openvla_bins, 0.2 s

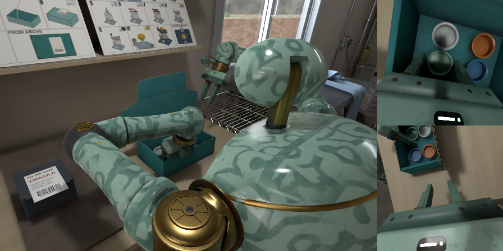R 74 -110 986, -40 91 13, -67 -38 64, 36. L -62 117 840, -33 62 71, 75 -28 60, 72. Base. Camera 521, 5 -88 -47

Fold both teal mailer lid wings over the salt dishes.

128 128 128 128 128 128 84 130 100 112 128 128 128 167 128 128 128
